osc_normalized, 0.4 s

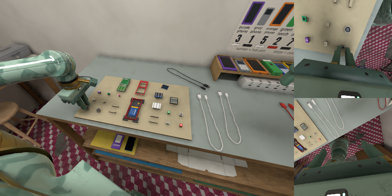R 470 -190 297, 0 0 -100, 0 -100 0, 110. L 327 439 40, 0 -1 -100, -96 -27 0, 15. Base. Head 28 47. Camera 173 38 437, 60 32 -73, 47 -88 0

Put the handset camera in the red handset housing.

[0.000, 0.000, 0.000, 0.000, 0.000, 0.000, -1.00, -0.001, 0.003, -0.005, -0.001, -0.015, -0.002, 0.73, 0.000, 0.000, 0.000, 0.000, 0.000]
